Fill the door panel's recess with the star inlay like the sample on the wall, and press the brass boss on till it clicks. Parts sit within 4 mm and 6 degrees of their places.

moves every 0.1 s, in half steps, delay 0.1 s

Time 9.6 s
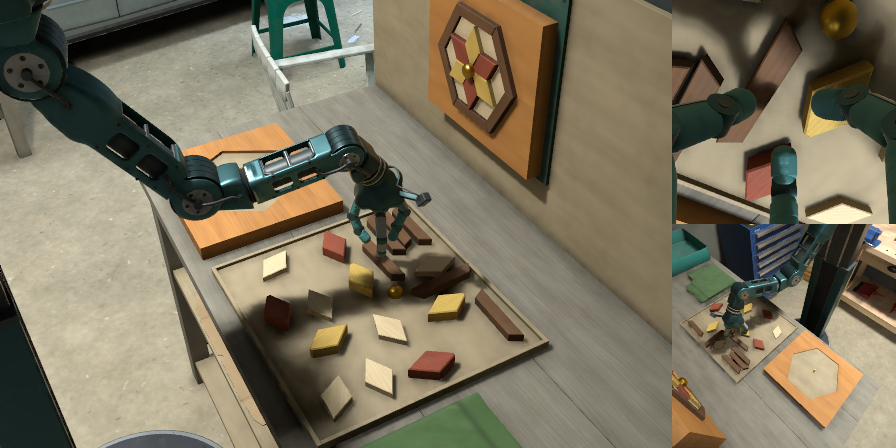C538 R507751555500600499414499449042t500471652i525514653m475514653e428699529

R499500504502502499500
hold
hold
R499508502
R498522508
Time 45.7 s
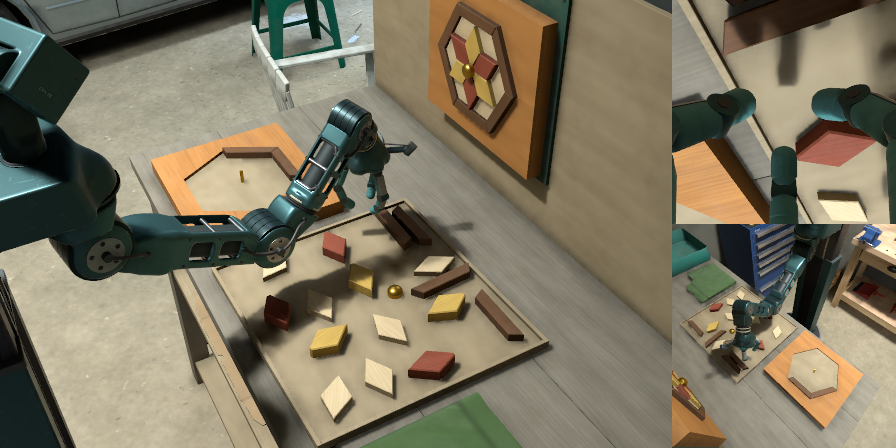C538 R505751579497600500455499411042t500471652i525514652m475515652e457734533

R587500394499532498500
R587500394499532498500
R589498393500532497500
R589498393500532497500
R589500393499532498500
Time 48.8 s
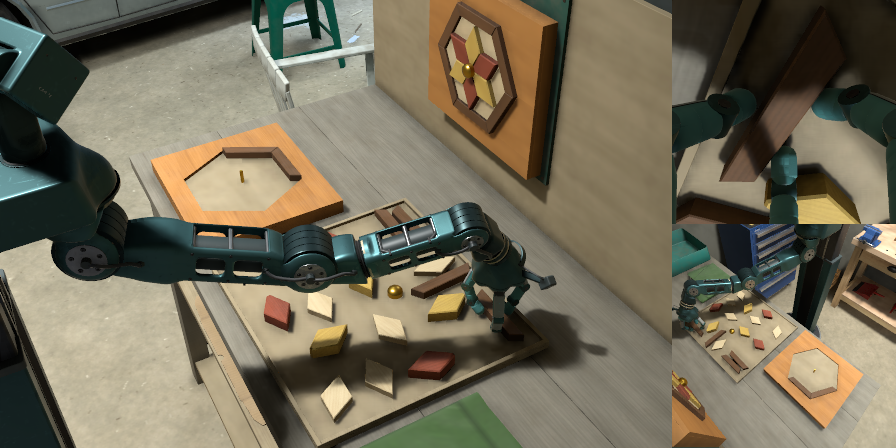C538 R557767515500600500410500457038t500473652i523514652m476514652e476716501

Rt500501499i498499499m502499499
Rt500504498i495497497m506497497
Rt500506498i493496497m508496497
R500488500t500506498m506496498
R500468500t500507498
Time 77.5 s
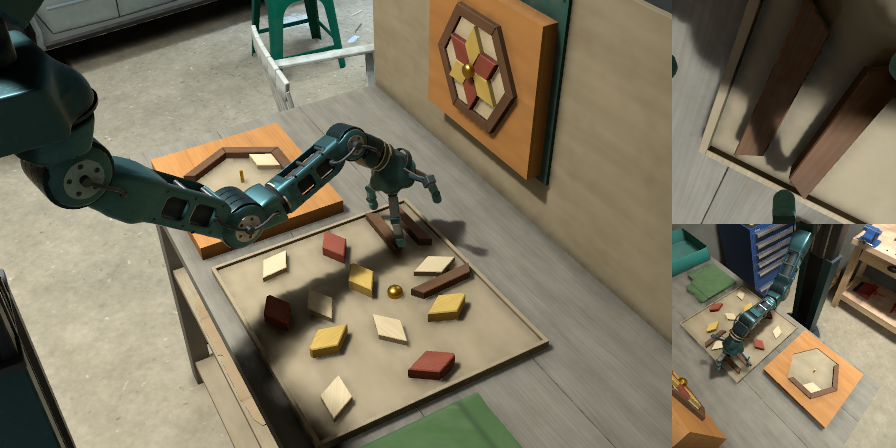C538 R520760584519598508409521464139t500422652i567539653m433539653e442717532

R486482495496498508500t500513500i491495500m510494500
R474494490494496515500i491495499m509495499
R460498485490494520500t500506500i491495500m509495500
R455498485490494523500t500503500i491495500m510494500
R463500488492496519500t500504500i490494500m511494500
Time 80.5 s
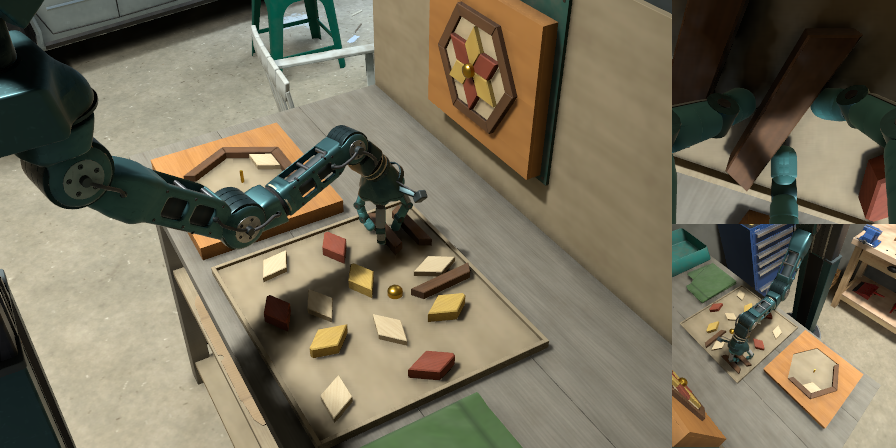C538 R509767580500600500409500458041t500471653i524514653m475514653e442717531

hold
Rt500505500i496498500m504497500
Rt500503499i495497498m504498498
Rt500506497i492495496m508496496
hold
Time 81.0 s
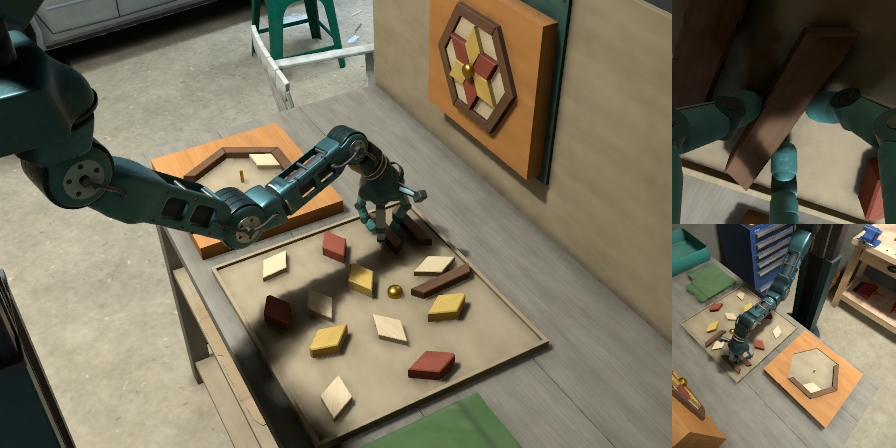C538 R509767580500600500409500458031t500475653i519511652m480512651e442717531

R500492500t500508497m506496498
R500474500i496497499m504497499
R494454502m503497499
R482434506i496497499m503497499
R458432515500498500500
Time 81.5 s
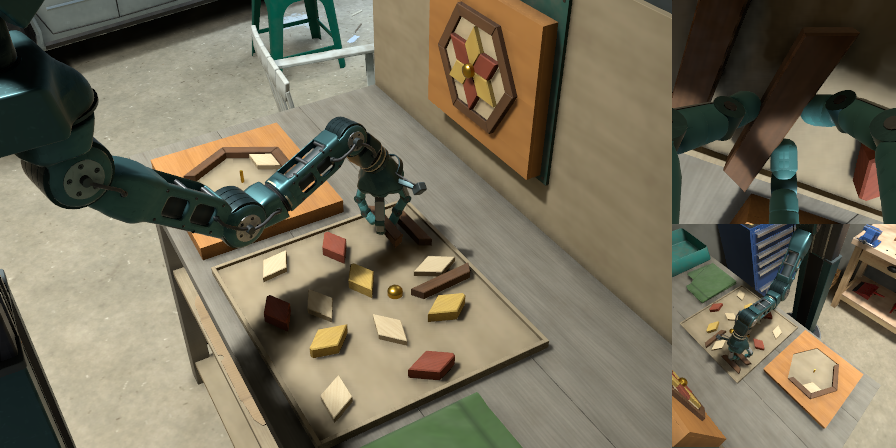C538 R507758581500600500409500458028t500475652i518510651m482511651e442717532

R425450528i497496498m503497499
R394476537500496500500i497496498m503496498
R379490544i497496498m503496498
R375496545500496500500i497496498m502496498
R373500546i498496498m502496499
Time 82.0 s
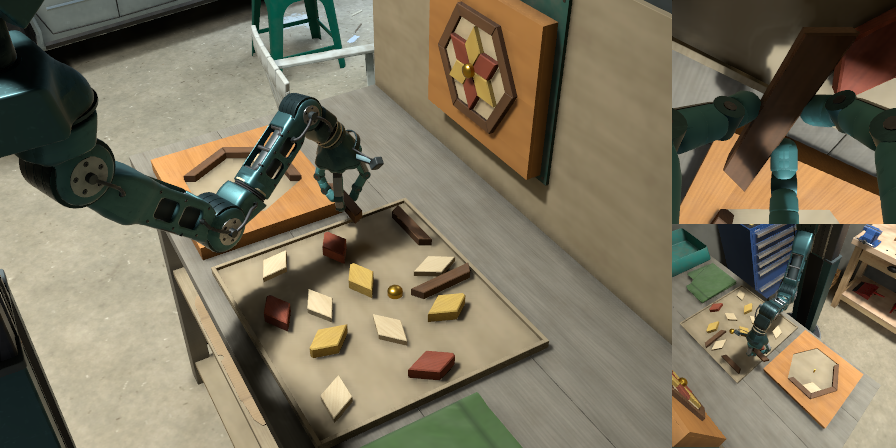C538 R482751590501600501410501456028t500474652i518510651m482510651e429723536

R373502546498496501500i498495498m502496499
R376500546i498495499m501496499
R376500546500496500500i498495499m502495499
R375500545i498495499m501495499
R375500545500496500500i498495499m501495499
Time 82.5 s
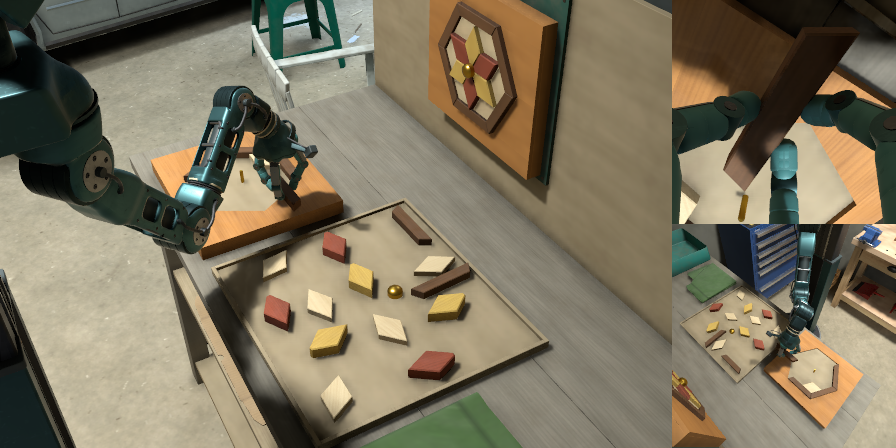C538 R449751602501600500412502453028t500475652i518510651m482511651e413727540

R375498545i498495499m501495499
R375500545500496500500i499495499m501495499
R376500546i499495498m501495499
R382502544501498502500i499495498m501495499
R399506536501498502500i499495499m501495499
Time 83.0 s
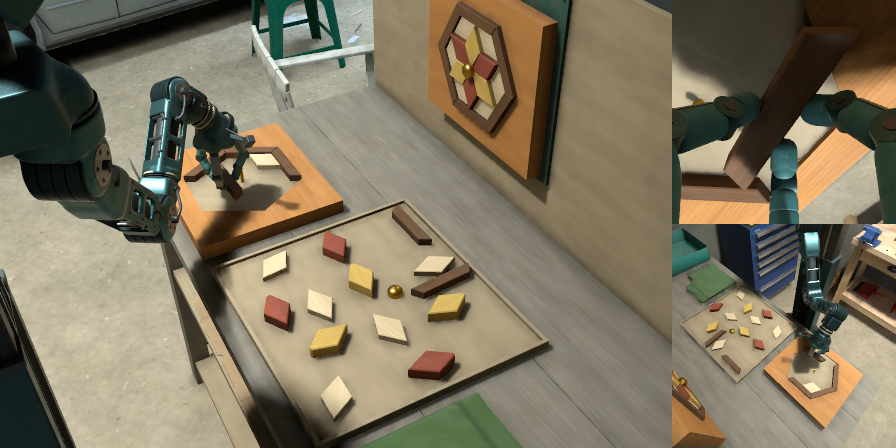C538 R418751613502600501413502451029t500475652i518510651m482511651e397725546

R424514526t500509497i499495499m501495499
R458526515500498500500i499495499m501495499
R484528505i499495499m501495499
R497518500i499495499m501495499
R500506500i499495499m501495499
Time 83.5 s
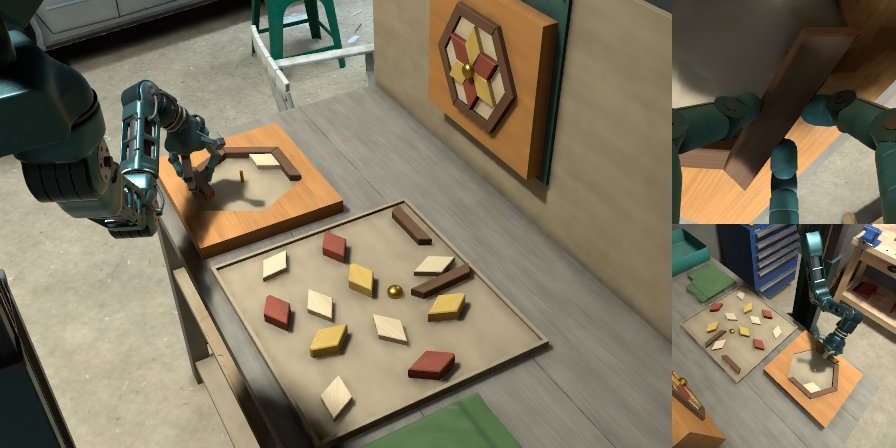C538 R407756617502600501414502450029t500475652i518510652m482511651e392724547

Ri498494499m501495499
Ri498494499m501495499
Ri499495499m501495499
R499502498i499495498m501495499
R498506497502500499500i499495498m501495499
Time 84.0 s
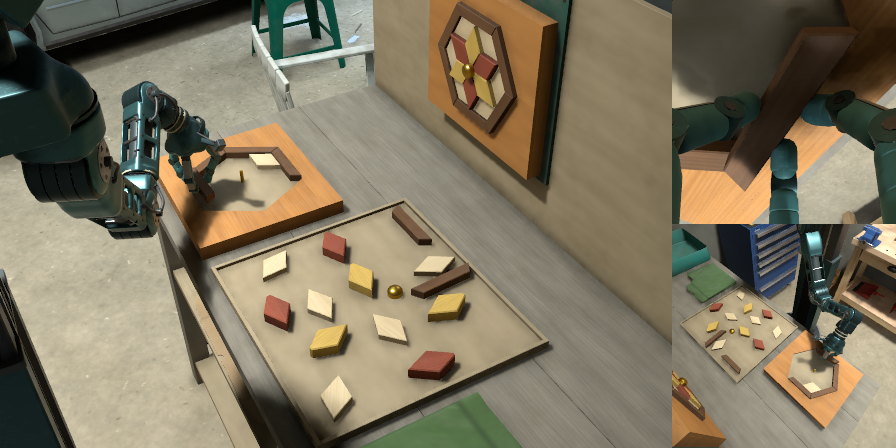C538 R407757617502600501414502450029t500475652i518510652m482511651e392724547

R499510498i499495499m501495499
R500514500i499495499m501495499
R500514503i499495499m501495499
R500514503i499495499m501495499
R500512503i499495499m501495499
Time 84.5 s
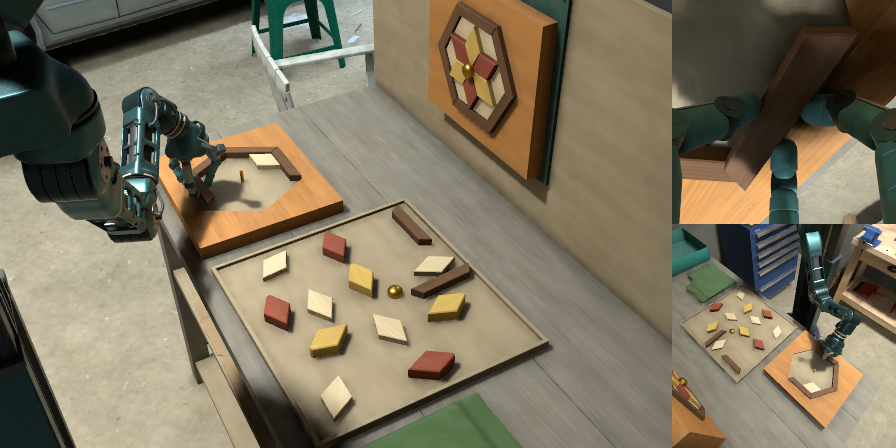C538 R407760617502600501414503450029t500475652i518510652m482511652e392725546

R496510501501504502500i499495499m501495499
R489506499500510500500i499495499m501495499
R484502500500514500500i499494499m501495499
Ri498494499m501495499
Ri499494499m501495499
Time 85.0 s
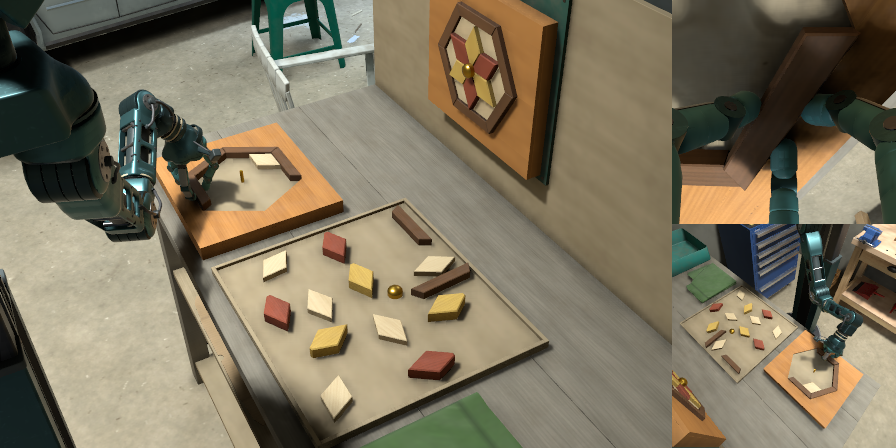C538 R404762618502600502410503456029t500475652i518510652m482511652e391725546

Ri499495499m501495499
Ri499495498m501495499
Rt500505498i499497499m500497499
Rt500501500i500499500m500499500
Rt500499500i501500500m499500500
Rt500499500i502501500m498501500
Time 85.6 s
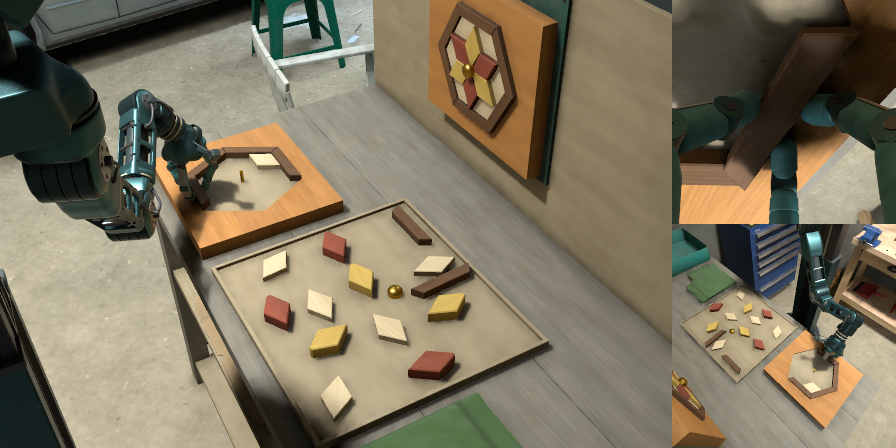C538 R404762617502600502410503456030t500474653i518511652m481511652e391725546

Rt500499499i502501500m498501500
Rt500498499i503502500m497502500
Rt500496500i503502500m497502500
Rt500498500i504502500m496502500
Ri504502500
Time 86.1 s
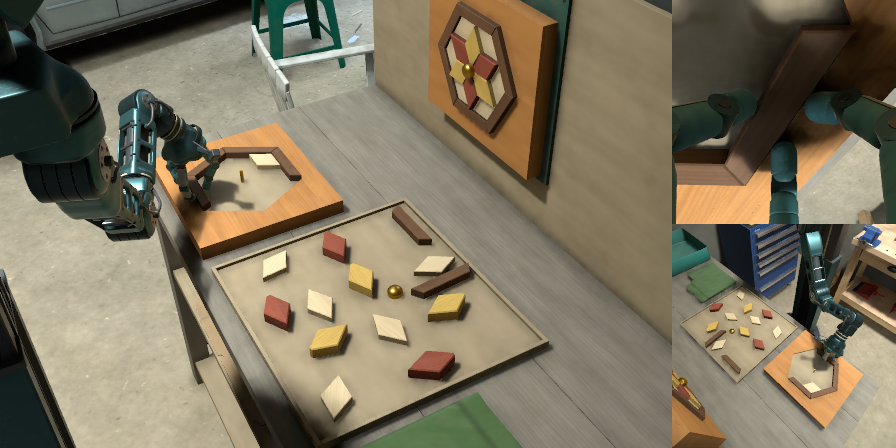C538 R404762617502600502410503456038t500470652i522513652m478513652e391725546

Rt500501500m498501501
Rm498501501
hold
hold
R499480498
R502462499
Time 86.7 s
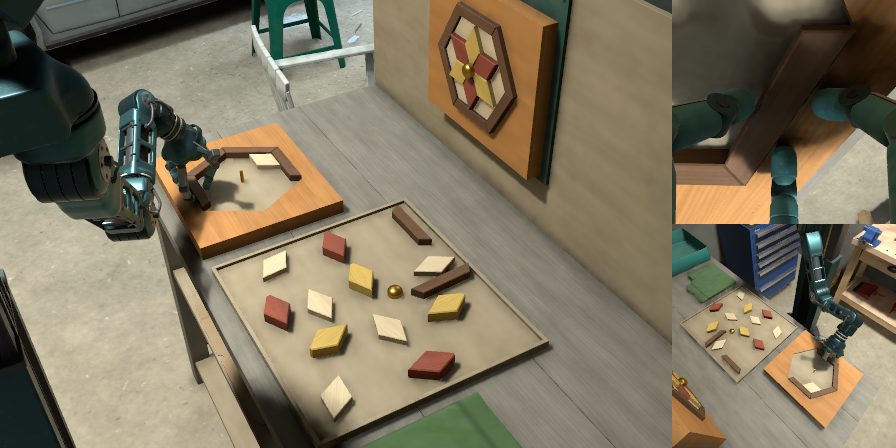C538 R404761617502600502410503456042t500470652i525514652m475515653e391725546

R513450497
R531454491
R565468482
R596486473
R619498467
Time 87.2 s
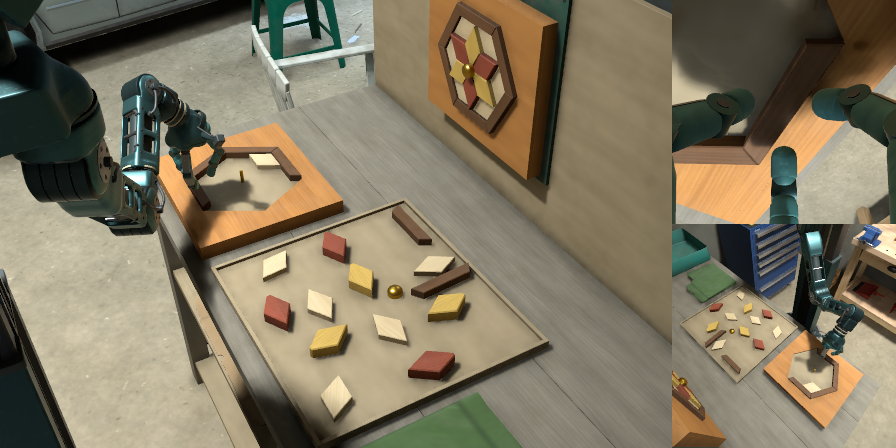C538 R413751615502600502410503456042t500470652i525514652m475515653e397724547

R627500464
R630500462498498501500
R628500463
R630500464
R628500466
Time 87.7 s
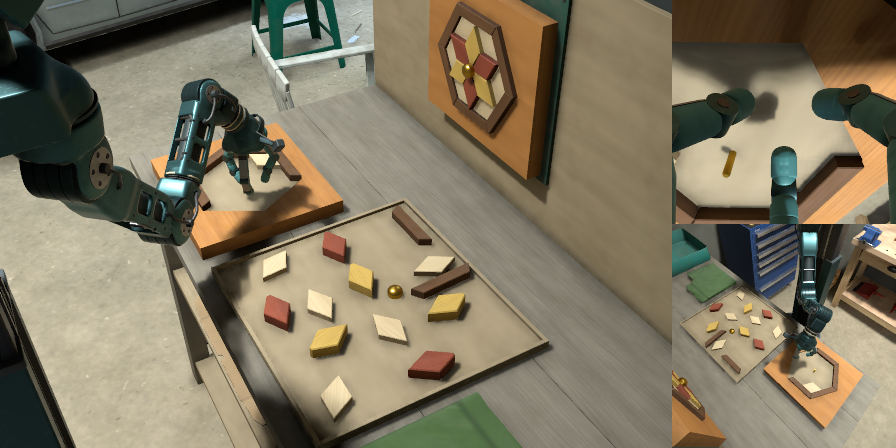C538 R446751606501600501411501455042t500470652i525514652m475515653e413725542

R630500464
R627500464
R628500463499500498500
R628498463
R628498463500500500500
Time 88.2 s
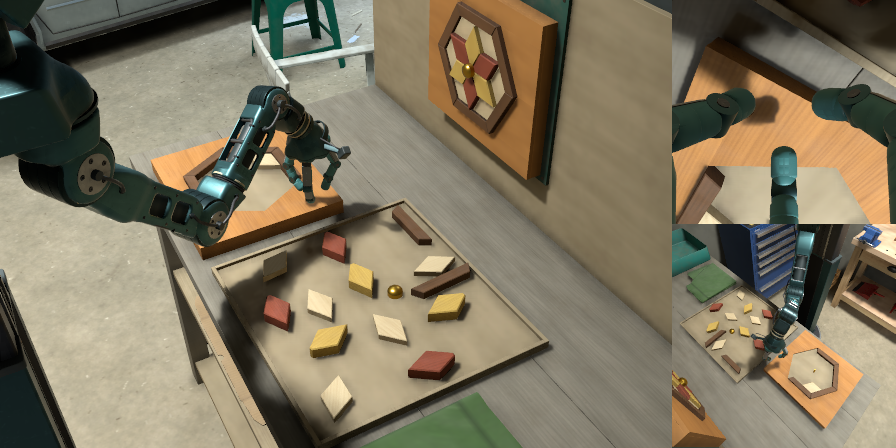C538 R479751596501600500411501455042t500470652i525514652m475515653e430720539

R627500464
R627500464500498500500
R625502465
R612506468
R591514474
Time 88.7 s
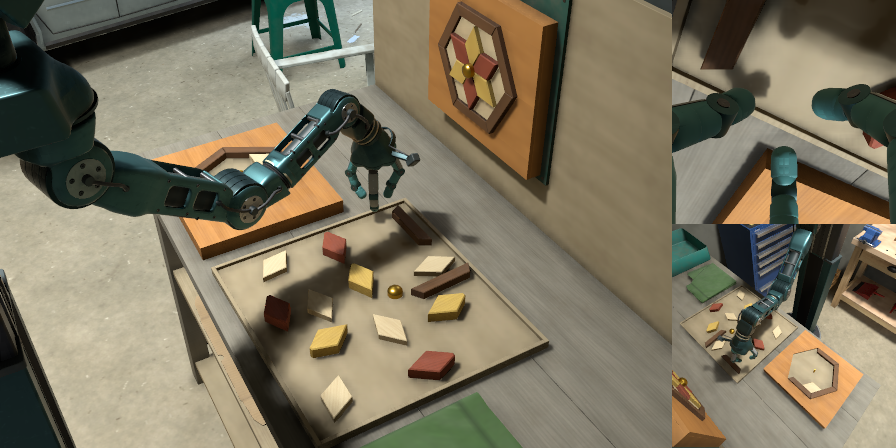C538 R512752587500600500411500454042t500470652i525514652m475515653e449707537

R556526484
R525534496
R506526501500500500500
hold
hold
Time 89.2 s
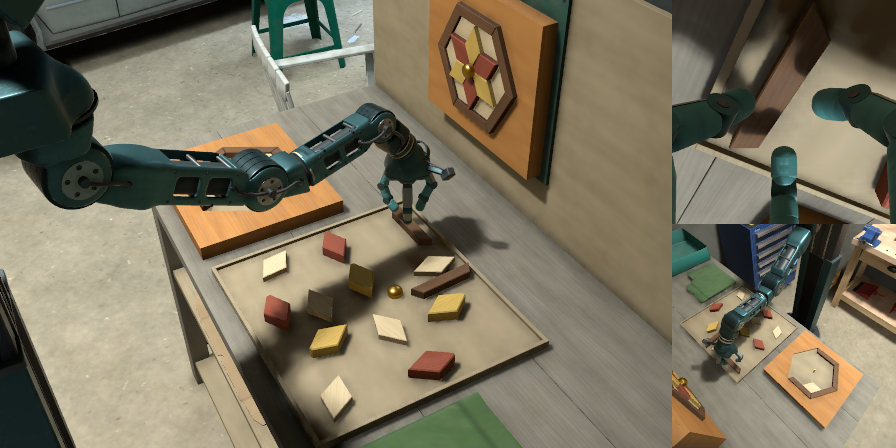C538 R522758584499600500411499454042t500470652i525514652m475515653e454700537

hold
R498518501
R498536501
R498546501
R500540500
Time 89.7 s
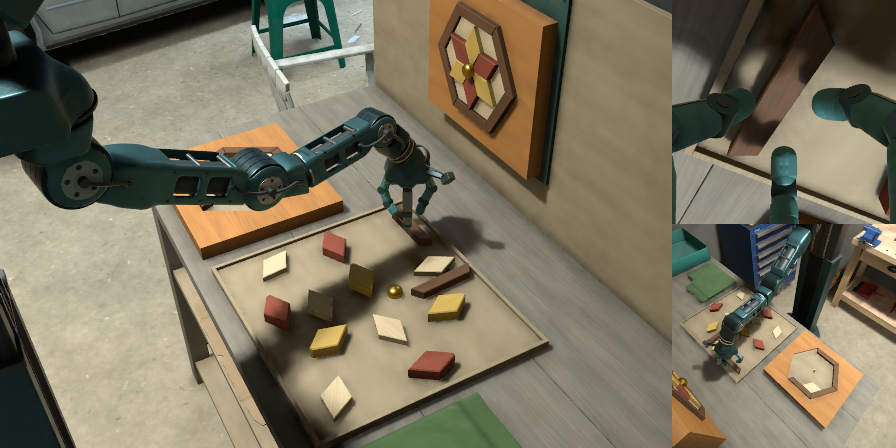C538 R522762584500600500411500454042t500470652i525514652m475515653e454700537

R500526500
hold
hold
hold
Rt500503500i499499501m503498500
Rt500505500i497498501m505497500
